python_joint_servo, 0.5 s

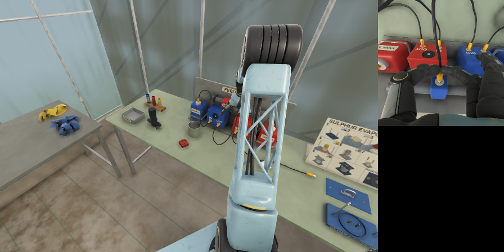R joints 31 32 -5 95 -2 41 -69, 668 -452 1072, 14 -19 -97, 81 58 0, 0, tips 0 -14 159, 30 97 176, 0 8 161, -30 97 175. Torso joints 544. Base. Head -23 41. Camera 18 170 1704, 70 -30 -65, -39 -92 0
arm.servo_j([0.544, 0.564, -0.094, 1.652, -0.037, 0.707, -1.210])
arm.gripper.move(0.000)
arm.move_thumb(0.000, -0.014, 0.159)
arm.move_index(0.030, 0.097, 0.176)
arm.move_middle(0.000, 0.008, 0.161)
arm.move_ring(-0.030, 0.097, 0.175)
torso.move(0.544)
base.move(0.000, 0.000, 0.000)
head.move(-0.403, 0.713)

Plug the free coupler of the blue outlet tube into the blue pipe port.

arm.servo_j([0.566, 0.576, -0.072, 1.626, -0.036, 0.717, -1.265])
arm.move_thumb(0.000, 0.004, 0.146)
arm.move_index(0.030, 0.102, 0.173)
arm.move_middle(0.000, -0.019, 0.141)
arm.move_ring(-0.030, 0.103, 0.172)
